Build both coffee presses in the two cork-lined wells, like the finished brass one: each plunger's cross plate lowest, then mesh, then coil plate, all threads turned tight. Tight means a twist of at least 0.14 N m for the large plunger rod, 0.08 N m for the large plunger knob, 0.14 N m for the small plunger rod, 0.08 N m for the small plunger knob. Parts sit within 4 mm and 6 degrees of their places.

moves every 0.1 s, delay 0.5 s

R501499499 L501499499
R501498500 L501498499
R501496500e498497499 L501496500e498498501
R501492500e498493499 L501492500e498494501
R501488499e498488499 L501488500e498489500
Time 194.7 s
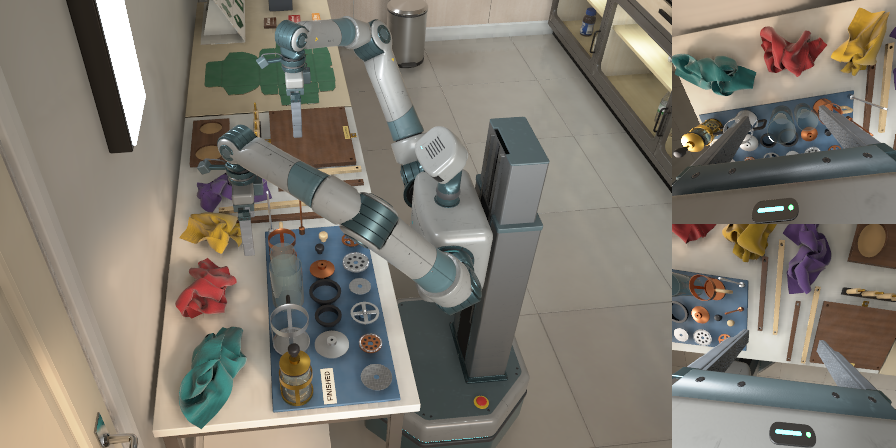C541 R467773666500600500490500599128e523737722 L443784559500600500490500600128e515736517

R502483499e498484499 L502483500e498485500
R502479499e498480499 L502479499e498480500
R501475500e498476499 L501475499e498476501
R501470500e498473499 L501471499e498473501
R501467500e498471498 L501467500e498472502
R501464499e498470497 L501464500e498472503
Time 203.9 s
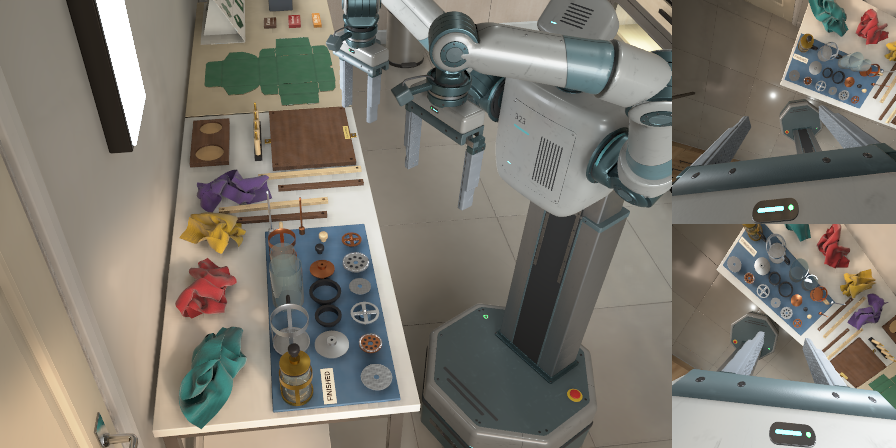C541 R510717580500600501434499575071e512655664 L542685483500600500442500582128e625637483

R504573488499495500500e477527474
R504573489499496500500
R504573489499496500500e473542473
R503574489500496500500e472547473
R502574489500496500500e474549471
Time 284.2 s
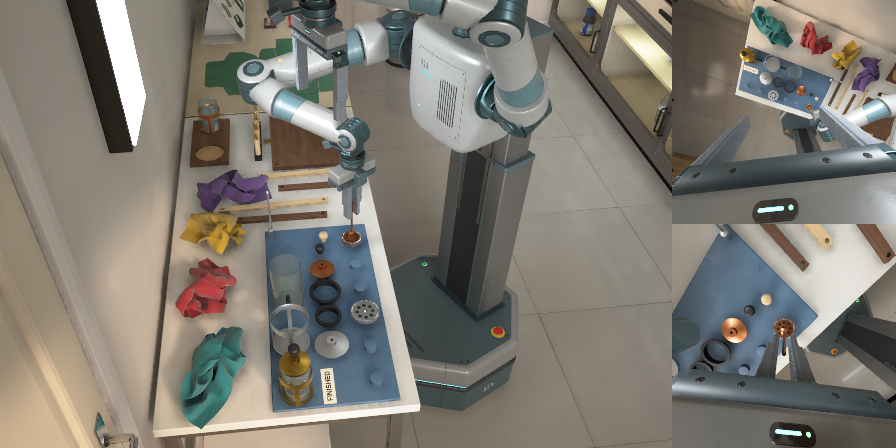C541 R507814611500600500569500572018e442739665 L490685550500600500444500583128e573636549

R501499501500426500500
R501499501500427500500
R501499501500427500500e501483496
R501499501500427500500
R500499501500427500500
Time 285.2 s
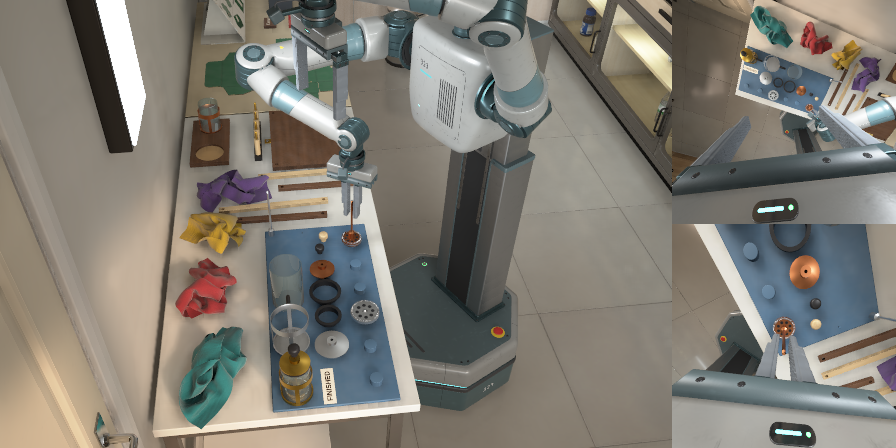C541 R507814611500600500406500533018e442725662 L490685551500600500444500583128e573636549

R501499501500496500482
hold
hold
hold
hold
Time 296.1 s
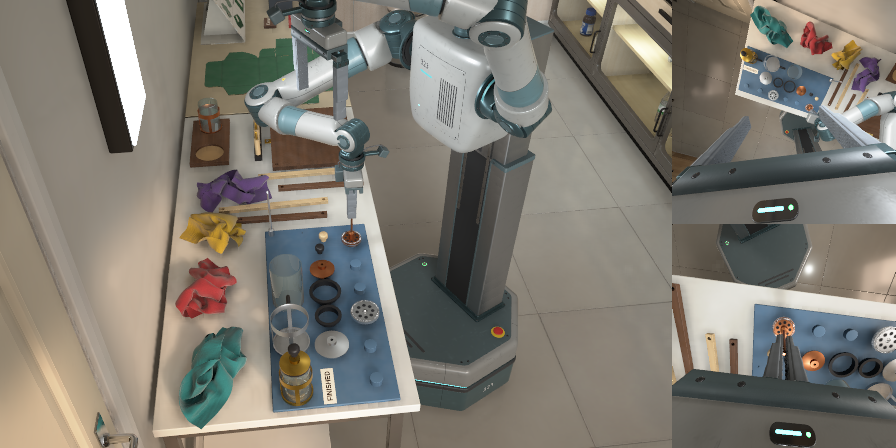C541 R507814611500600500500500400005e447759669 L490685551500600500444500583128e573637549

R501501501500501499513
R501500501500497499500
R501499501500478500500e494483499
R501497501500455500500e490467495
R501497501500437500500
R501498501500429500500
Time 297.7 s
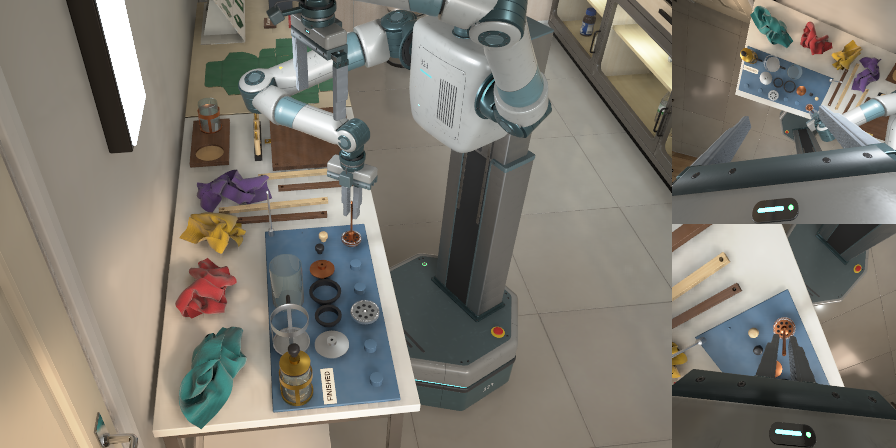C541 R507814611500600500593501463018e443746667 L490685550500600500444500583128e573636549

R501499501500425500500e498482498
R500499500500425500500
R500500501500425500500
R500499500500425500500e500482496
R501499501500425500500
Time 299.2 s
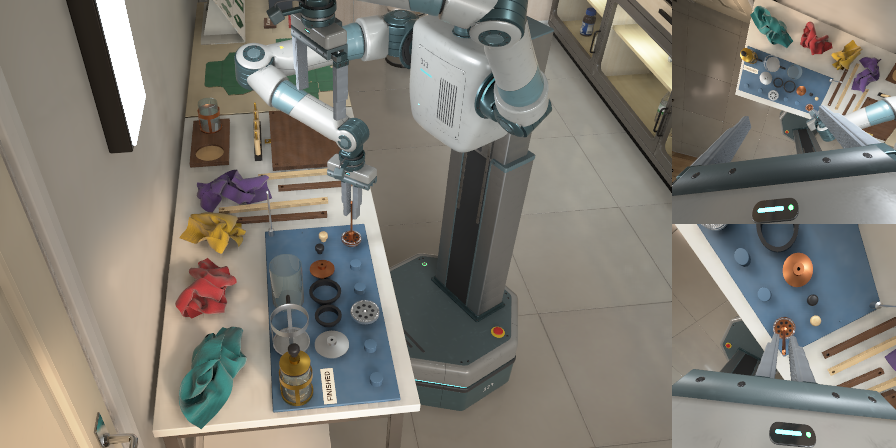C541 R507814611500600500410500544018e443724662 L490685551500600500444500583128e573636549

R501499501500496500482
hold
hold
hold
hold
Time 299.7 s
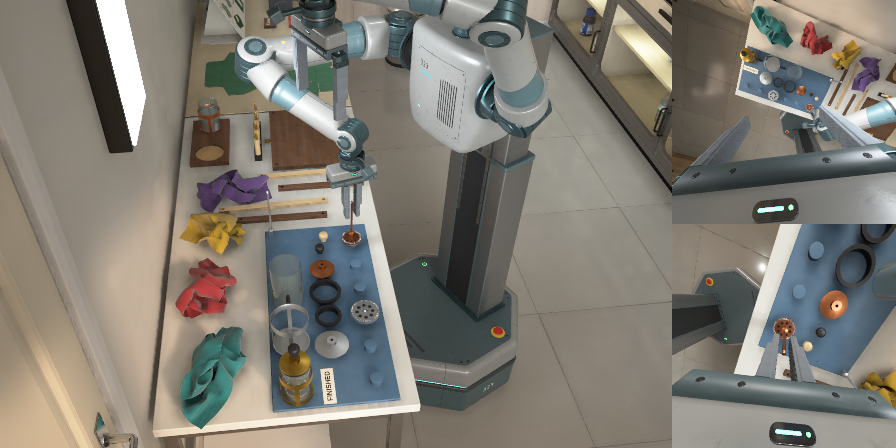C541 R507814611501600500408501461018e443719660 L490685550500600500444500583128e573637549

R501501501
R501503501500504501500
R501503501500523500500
R500503501500545500500
R500503501500563500500e498516505
R500503501500572500500
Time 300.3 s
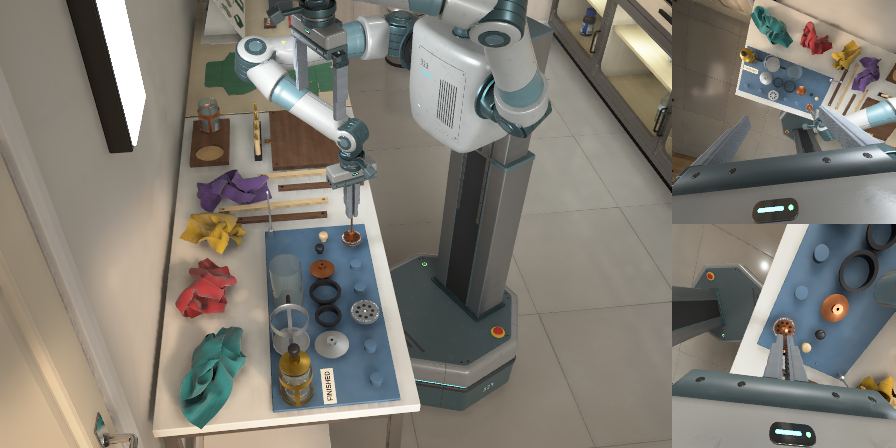C541 R507814611501600500409501459005e443719660 L490685550500600500444500583128e573637549

R500503501500575500500
R500503501500576500500
R500503501500576500500e498521507
R500503501500576500500
R500503501500576500500
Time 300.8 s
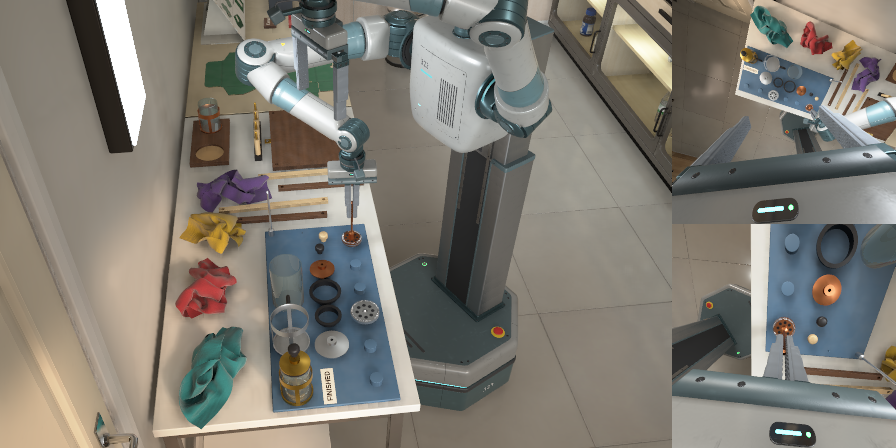C541 R507814611500600500401500514005e443722661 L490685551500600500444500583128e573637549

R500503501500576500500e500519505
R500503501500576500500
R500503501500576500500
R500503501500576500500
R500503501500576500500
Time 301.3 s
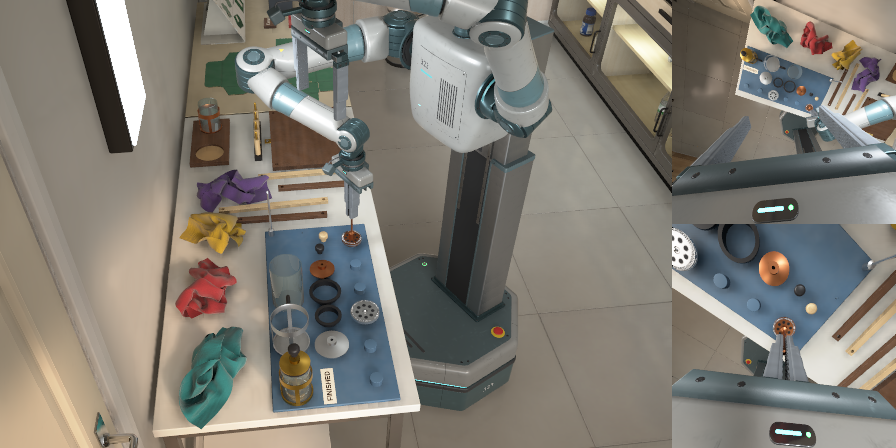C541 R507814611500600500451500587005e442728662 L490685550500600500444500583128e573637549

R500503501500576500500
R500503501500576500500e502522506
R500503501500576500500
R500503501500576500500
R501503501500576500500
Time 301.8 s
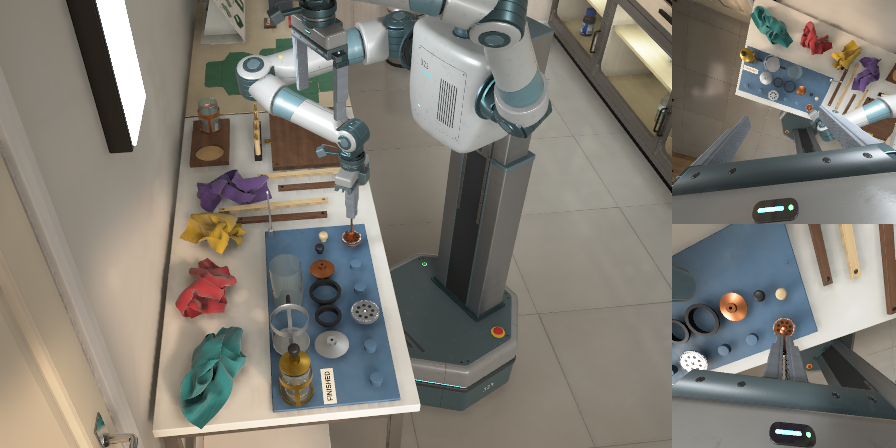C541 R507814611500600500558500582005e442737665 L490685550500600500444500583128e573637549

R501503501500576500500e504523505
R501504501500576500500
R501504501500576500500
R501504501500576500500e504522506
R501504501500576500500e505524506
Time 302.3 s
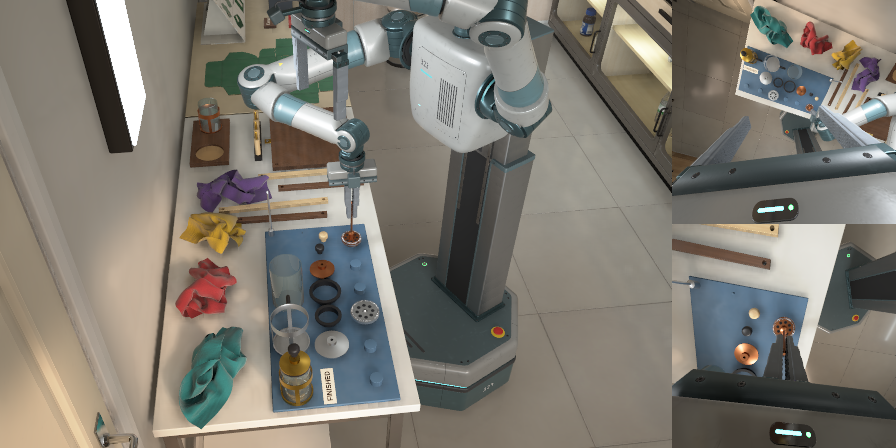C541 R507814611500600500600500493005e443745667 L490685551500600500444500583128e573637549

R501504501500576500500e506525506
R501504501500572500500e506526507
R501504501500553500500e504519506
R501504501500531500500e502512505
hold
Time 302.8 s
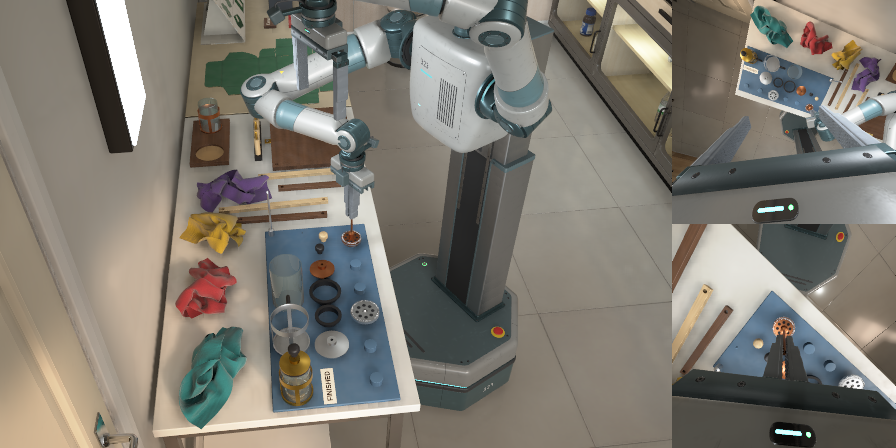C541 R507815611500600500546500411005e445753668 L490685551500600500444500583128e573637549

hold
hold
hold
R500492502
R498478504500499500500
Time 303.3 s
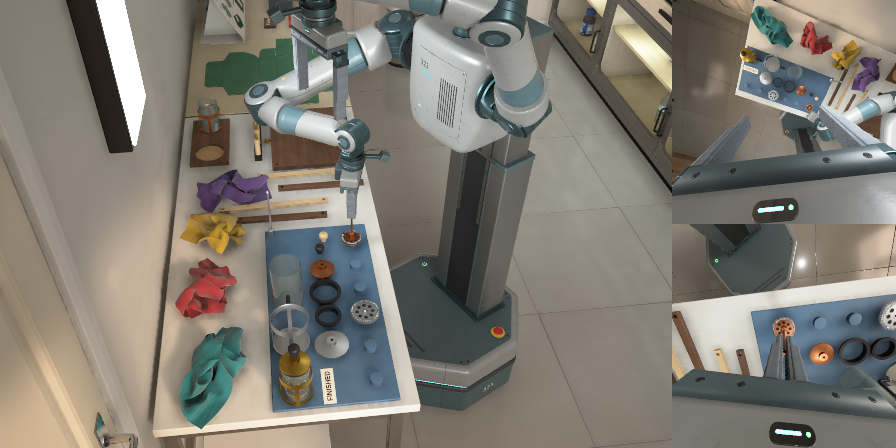C541 R507815611500600500483500401005e447758669 L490685551500600500444500583128e573637549

R492460511500496500500e486464506
R485446519500492500500e478444516
R476445531500488500500e475442534
R469450541500484500500e477450550
R462460549500481500500
R458469554501479500500
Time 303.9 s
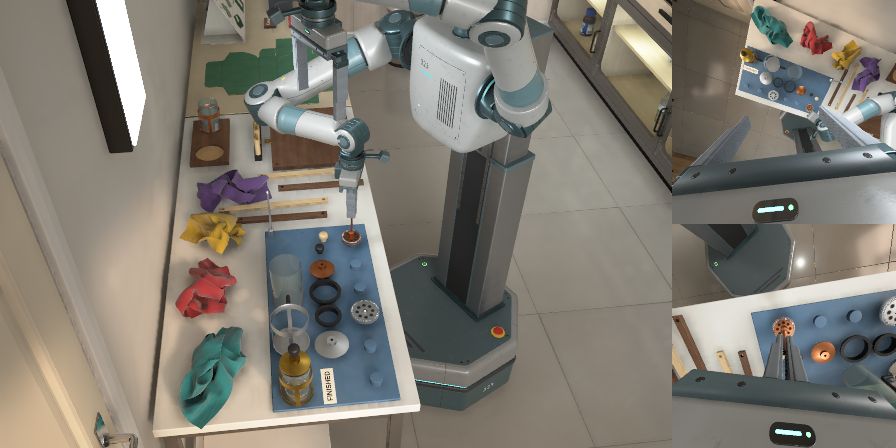C541 R507813612500600500481500402005e446758669 L489685550500600500444500583128e573637549

R455477556501477500500
R454482557501477500500
R453487558500476500500
R453491559500476500500
R453494559500476501500e517490592
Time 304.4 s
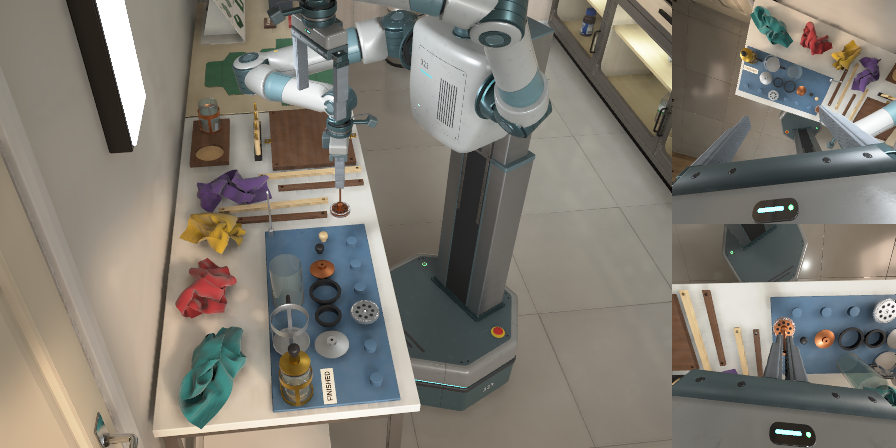C541 R495793625500600499500499400005e437736688 L490685550500600500444500583128e573637549

R453496559500476501500e523490590
R453496559501476501500e527490584
R453497559501476500500e532492580
R453497558501475500500e534491572
R453496558500475501500
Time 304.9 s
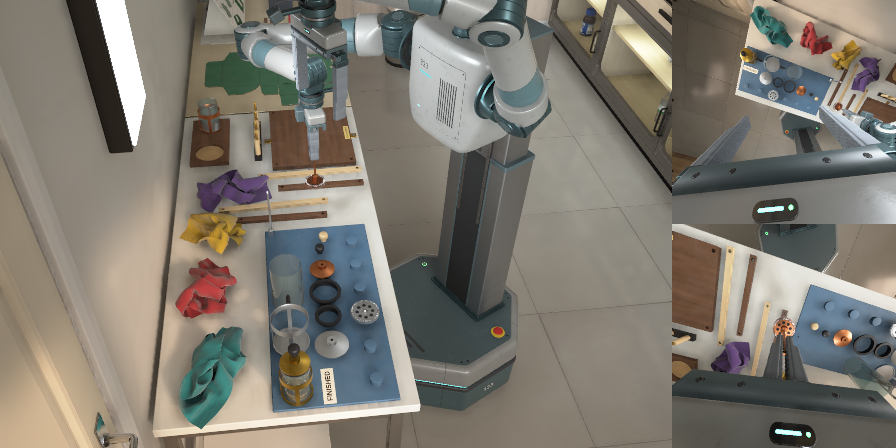C541 R476787647501600500532499405005e438732725 L489685551500600500444500583128e573637549

R453497558500475501500
R453496558500476501500
R453496558500476501500
R453496559500476501500
R453496559501476501500
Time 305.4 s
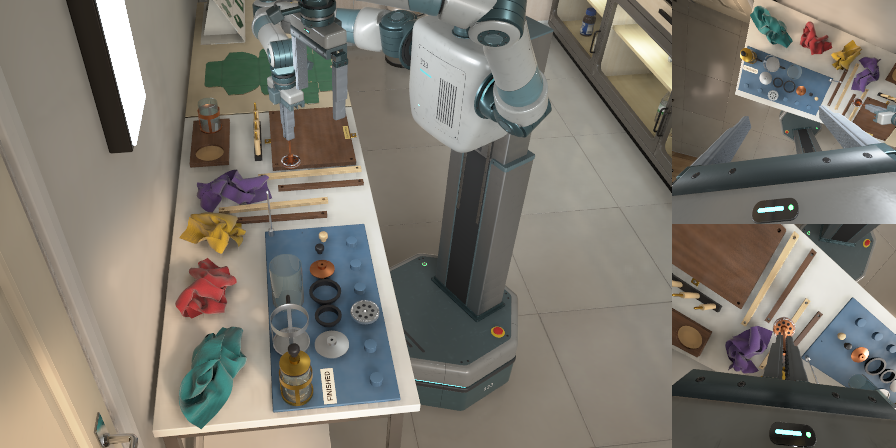C541 R459786668501600500558499419005e447729752 L489685551500600500444500583128e573636549

R453496559501475501500
R453496558501475501500
R453496558500475501500
R453496558500476501500
R453496558500476501500
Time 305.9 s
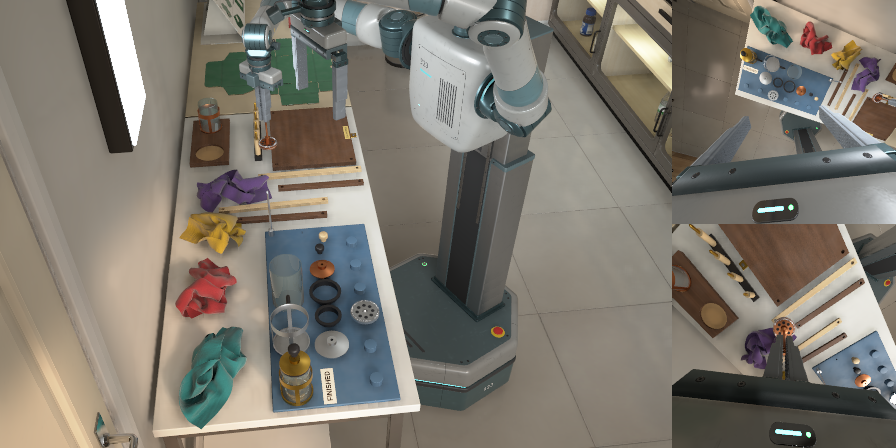C541 R440785691501600499581499442005e462725773 L489685551500600500444500583128e573637549

R453497558501476501500
R453497558501475501500
R453498558501475501500
R453498558501476501500
R453500557501476501500
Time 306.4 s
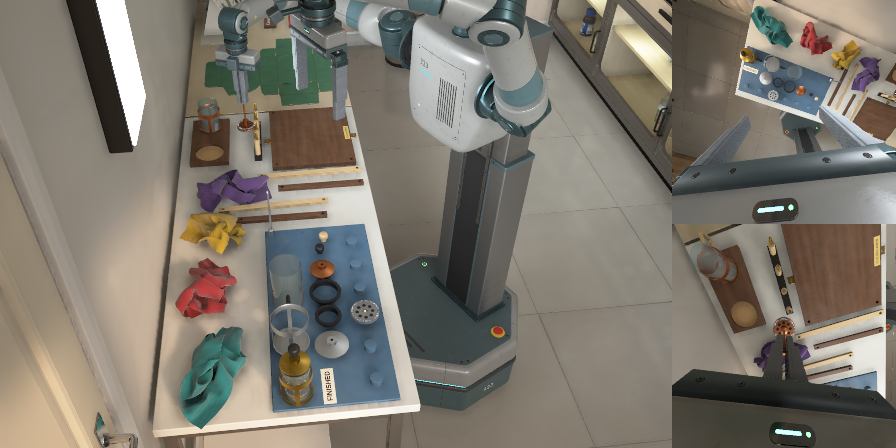C541 R419784717501600499597499475005e472722783 L489685551500600500444500583128e573637548

R454502555501476501500
R458504550501478501500
R465506544501481501500
R475508531501486501500
R484508521501491501500
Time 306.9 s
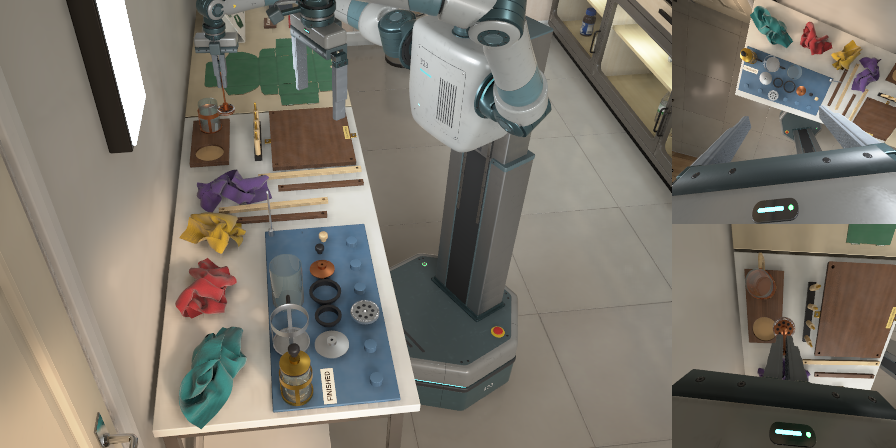C541 R401784738501600499600499504005e473722784 L489685551500600500444500583128e573637548

R491506510
hold
hold
R501499499
hold
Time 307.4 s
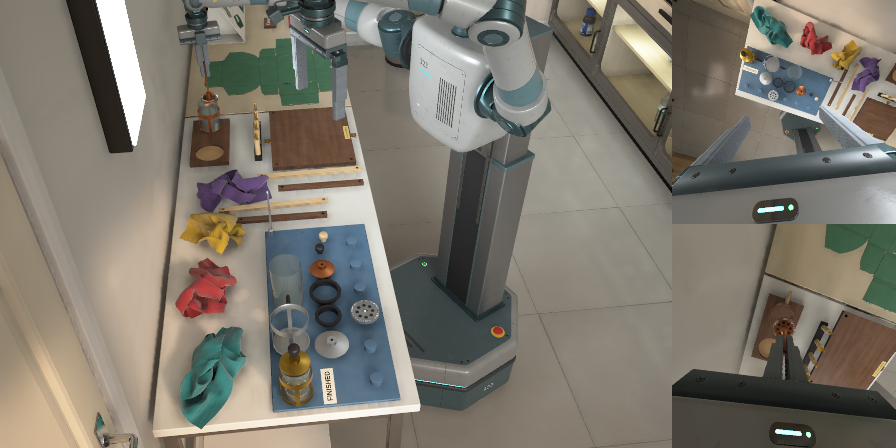C541 R385786758500600500594500533005e467724779 L489685551500600500444500583128e573637548

hold
hold
hold
R502497499
R502497498
hold
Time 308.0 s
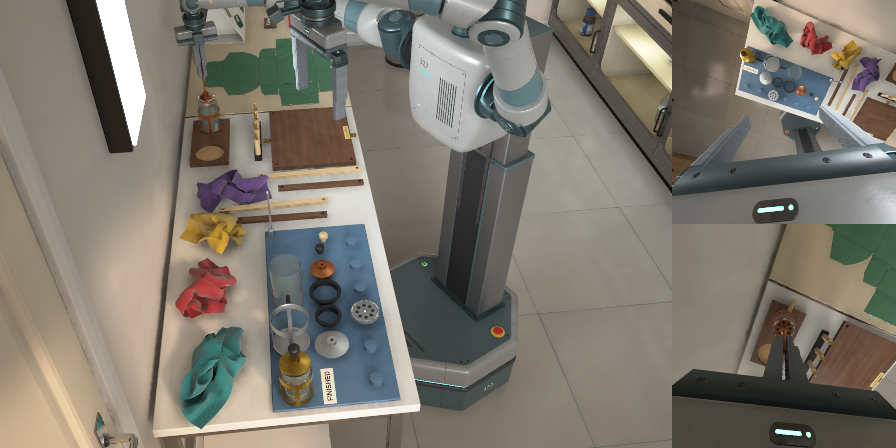C541 R383788760500600500594500535005e466725778 L489685551500600500444500583128e573637548

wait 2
R504504495507500503500
R506509491513500505500
R506510491513499505500
R505506493
R504502496
R503500497500500500500
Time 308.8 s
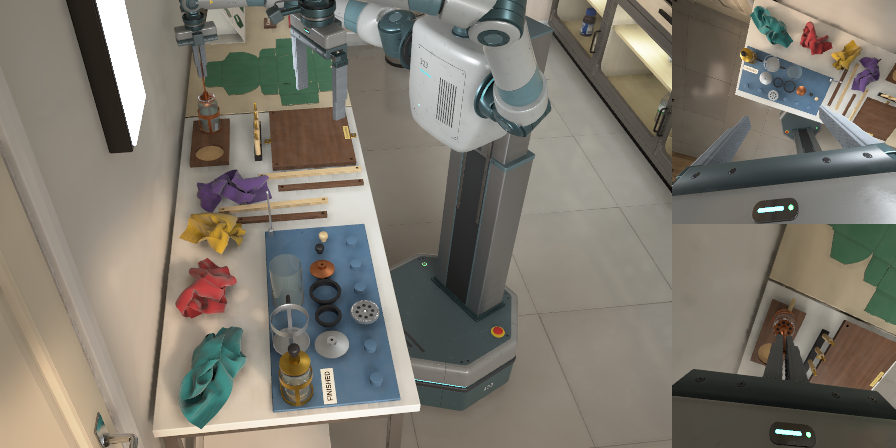C541 R383788759500600500594500535005e466725778 L489685551500600500444500583128e573637548

R502500500496500499500
R500500504493500497500
R498501508490500496500
R498503509490500496500
R498503507492500498500
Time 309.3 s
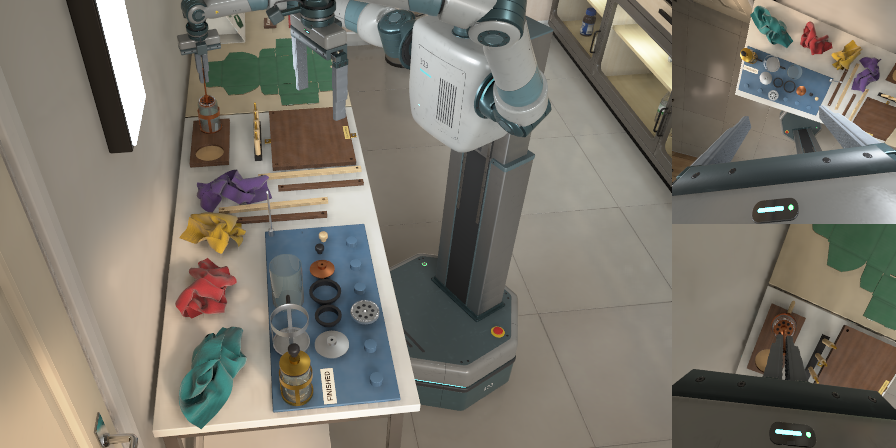C541 R384791757495599513593500536005e467725779 L489685551500600500444500583128e573637548

R500501504
hold
hold
hold
hold
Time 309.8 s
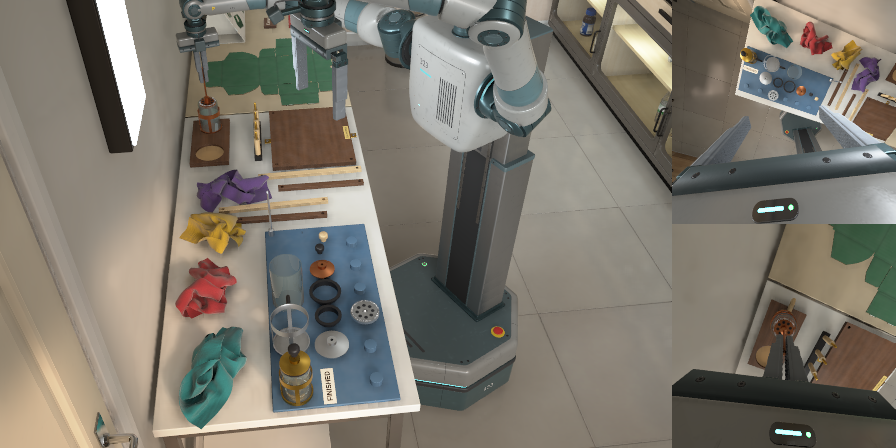C541 R383793759500600501593500536005e467726778 L489685551500600500444500583128e573637548

R501509500
R501520500
R502531500
R502536500e494505496
R502538500
R501537500
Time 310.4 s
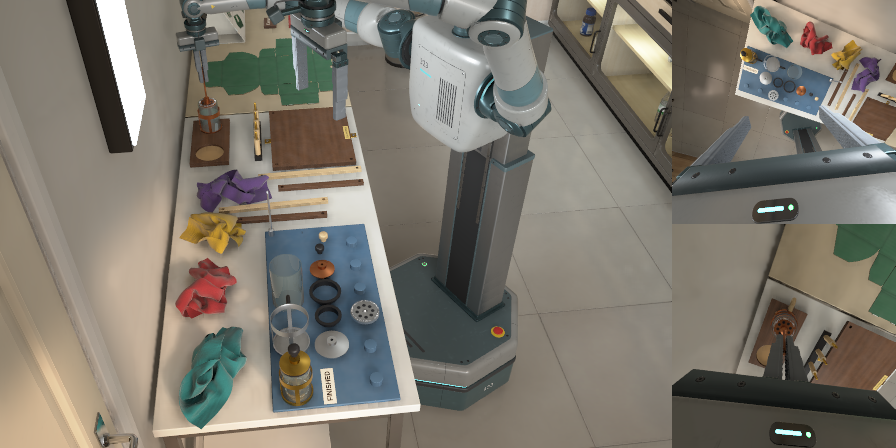C541 R383793759500600500593500536005e467726778 L489685551500600500444500583128e573637548

R502533500
R502528500501500500500
R502521500
R502516500500504500500
R502509500500522500500
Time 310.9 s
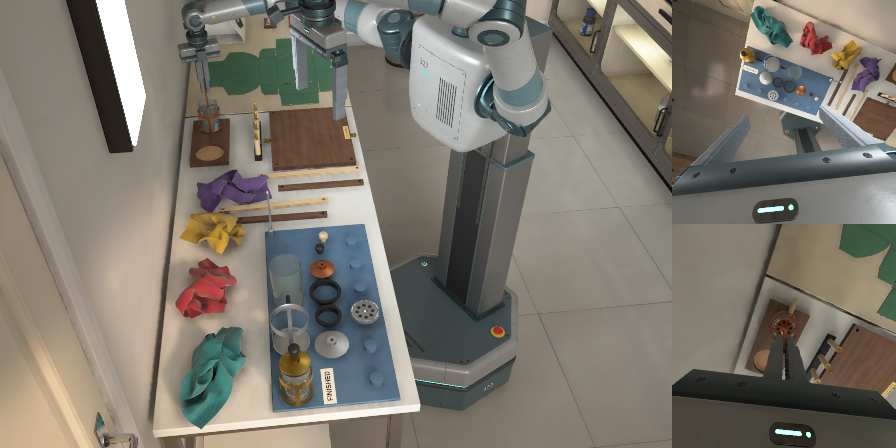C541 R383806760500600500593500536005e466728778 L489685551500600500444500583128e573637548

R501503500500542500500
R501503500500559500500
R501503500500567500500
R502503500500570500500
R502503500500571500500
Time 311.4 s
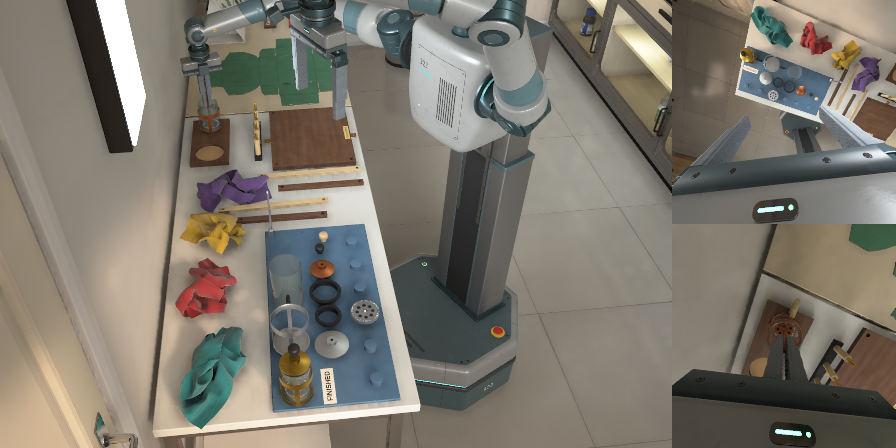C541 R383816760500600500594500534005e465730776 L489685551500600500444500583128e573637548

R502503500500572500500
R502503499500572500500
R502503499500572500500
R502503499500571500500
R502503499500571500500
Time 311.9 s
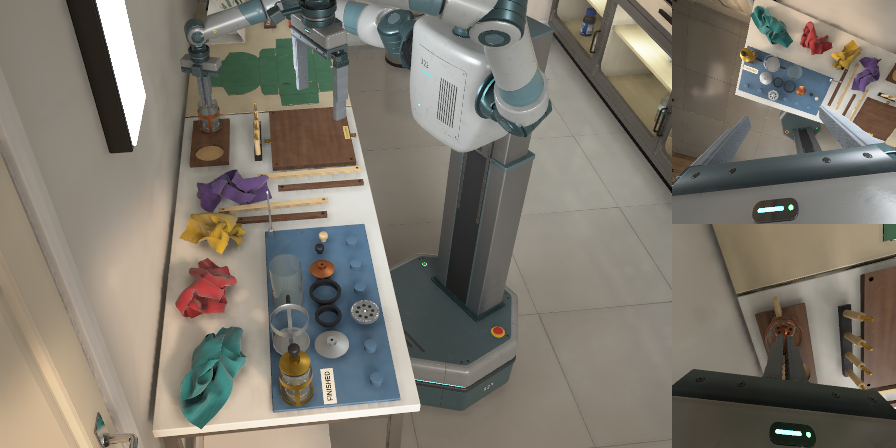C541 R383816760500600500594500466005e465730776 L490685551500600500444500583128e573637548

R502503499500571500500
R502503499500572500500e498499498
R502503499500572500500
R502503499500572500500
R502503499500572500500
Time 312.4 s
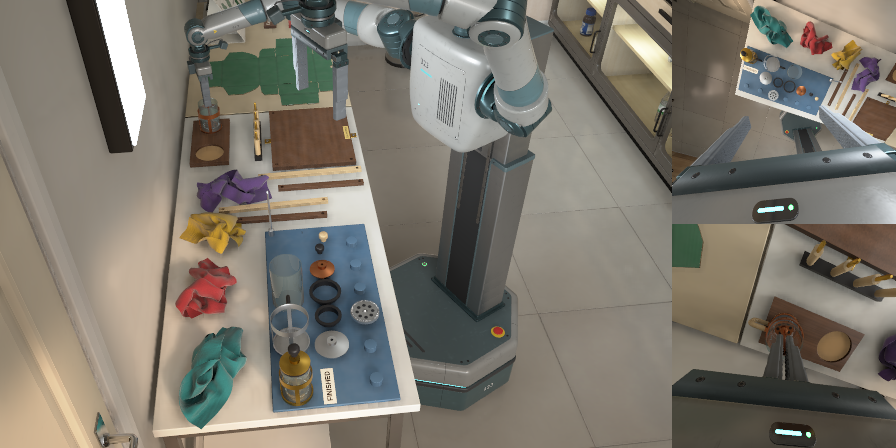C541 R383816760500600500516500401005e465731776 L489685551500600500444500583128e573637549

R502503499500571500500
R502503499500571500500
R502503499500571500500
R502503499500572500500
R502503499500572500500
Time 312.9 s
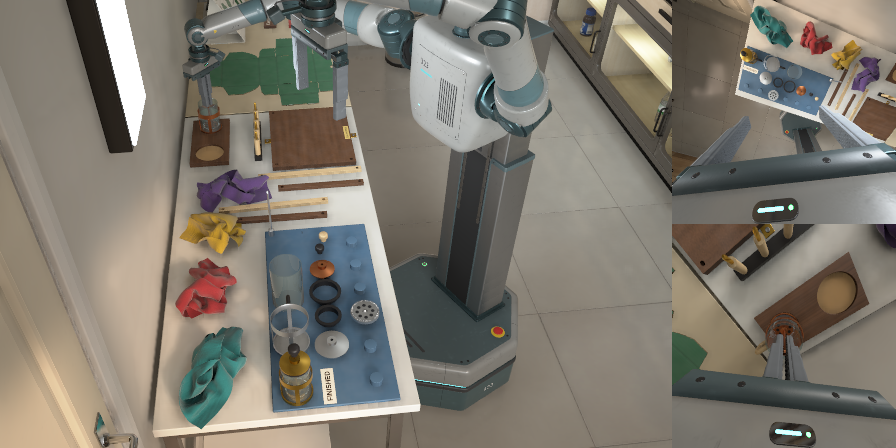C541 R383816760500600500434500425005e465730776 L490685551500600500444500583128e573637549

R502503499500568500500
R502503499500550500500
R502503499500529500500
hold
hold
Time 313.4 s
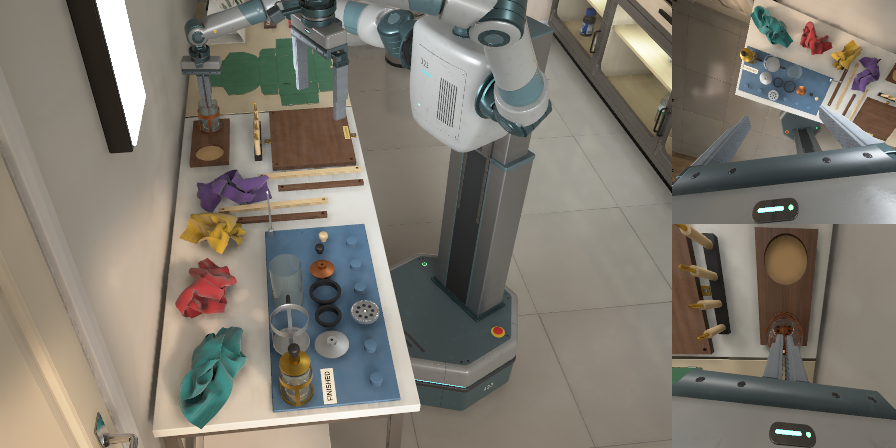C541 R383816760500600500401500511005e465730776 L490685551500600500444500583128e573637549

hold
hold
R502500500
R502498500
hold
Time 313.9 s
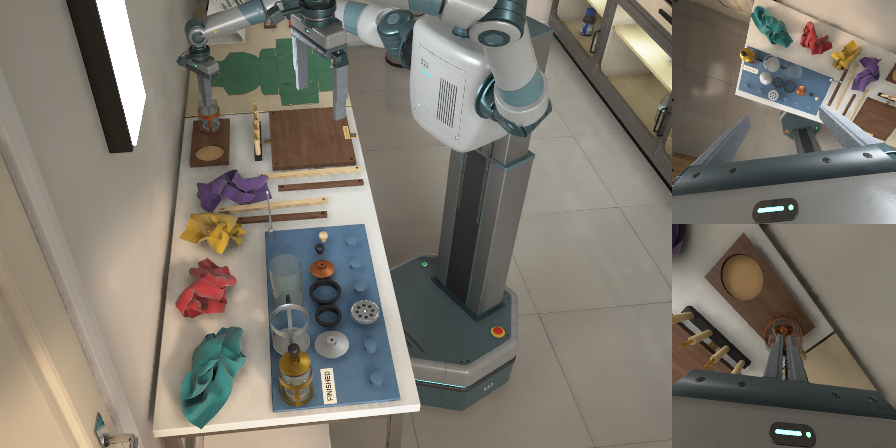C541 R383816760500600500426500567005e465731776 L490685551500600500444500583128e573637549

R502498500500500500513
hold
hold
hold
R502496499
R501486499
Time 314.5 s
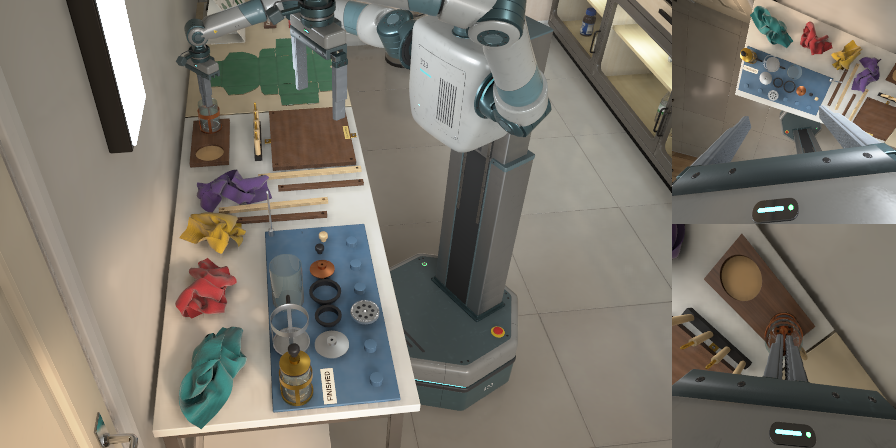C541 R383816760500600500427500568006e465730776 L489685551500600500444500583128e573637549

R501473500
R501456500
R502444499
R503444497500499500500
R506451492500496500540
R513466477500486500540
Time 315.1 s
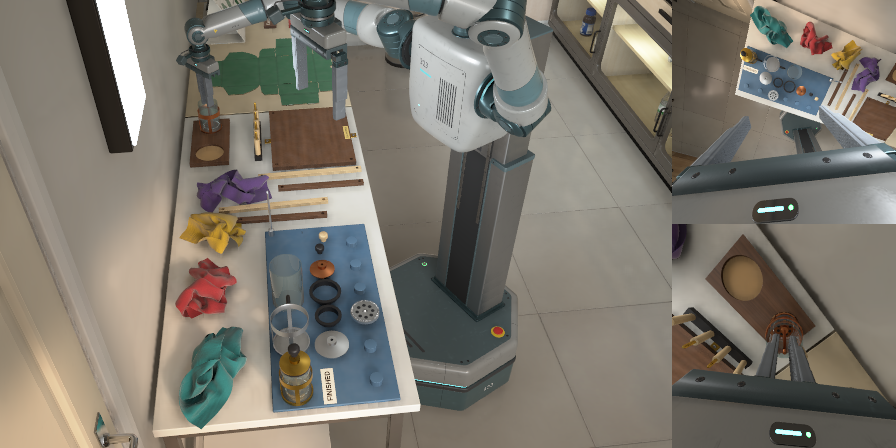C541 R383813760500600500427500568018e466730777 L489685551500600500444500583128e573637548

R521477460500476500540
R528487445500467499529
R533492436500462499500
R535495432500459499500
R536498430500458500500e493500494
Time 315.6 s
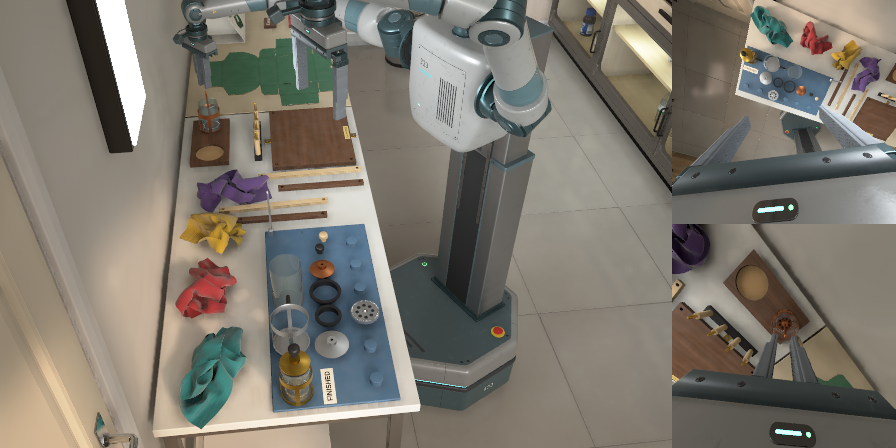C541 R385794757499600500424500565054e468725779 L489685551500600500444500583128e573637548

R536500430500458500500e490502491
R536501430499458500500e485502486
R536501430499458499500
R536500430499458499500
R536500430500457499500
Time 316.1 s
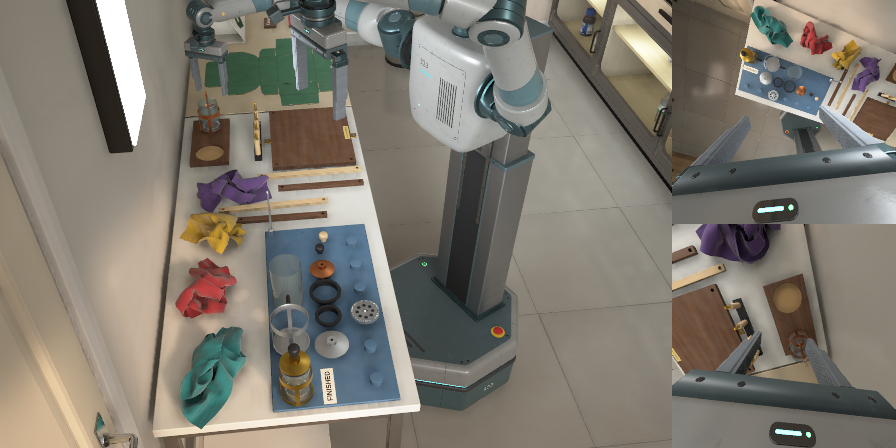C541 R396791734500600501402500521083e468725780 L489685551500600500444500583128e573637548

R536501430500458499500
R535501430500458499500
R535501430499458500500
R536501430499458500500e471509457
R536501430499458500500e471508454
